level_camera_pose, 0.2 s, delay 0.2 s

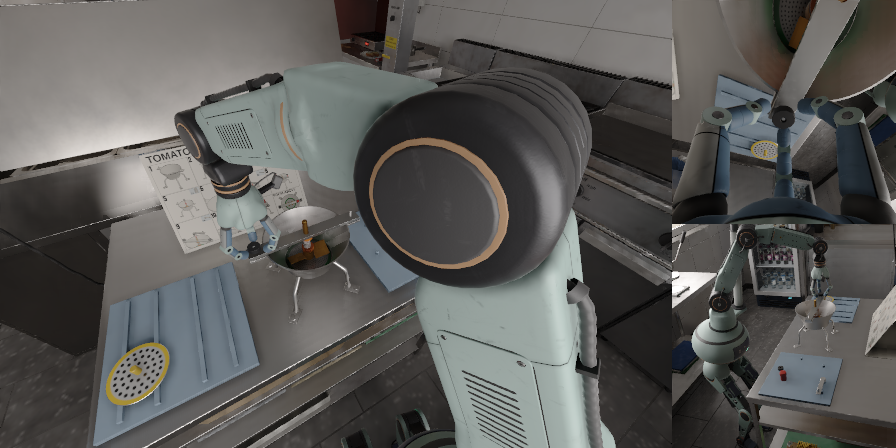R -174 420 349, 1 100 -1, 36 -1 -93, 37, tips 0 -26 146, 23 13 146, -23 13 146. Base. Camera 632, 0 71 70, 100 0 0
R457605337501600499536499407037t500500500i500500500m500500500 B500500500

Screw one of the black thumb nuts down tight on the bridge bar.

R457605337500600499539499408029t500505500i496498500m503498500
